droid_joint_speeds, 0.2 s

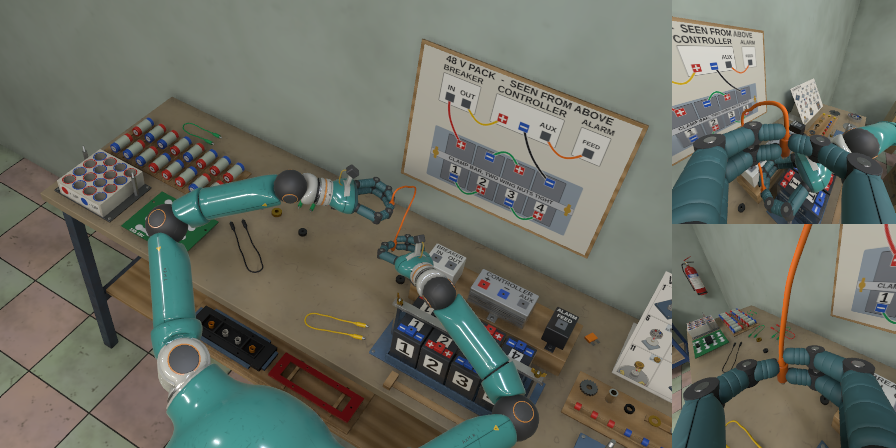R joints 98 54 -54 101 -113 35 -60, 628 46 277, 57 76 -30, 78 -62 -9, 3, tips 0 -13 129, 12 7 131, -12 9 131. L joints 119 75 -61 102 -76 35 -81, 579 44 450, 57 -79 -23, -81 -58 -1, 3, tips 0 12 131, 12 -7 131, -12 -10 132. Torso joints 423. Base. Camera -490 -414 1603, 60 33 -73, 54 -84 5

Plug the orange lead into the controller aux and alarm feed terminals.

[-0.13, 0.24, 0.02, 0.21, -0.04, -0.03, -0.09, 1.00, 0.000, 0.000, 0.000, 0.000, 0.000, 0.000, 0.000, 0.000, 0.000, -0.31, 0.07, -0.18, 0.31, -0.48, -0.39, 0.30, 1.00, 0.000, 0.000, 0.000, 0.000, 0.000, 0.000, 0.000, 0.000, 0.000, 0.000, 0.000, 0.000, 0.00]
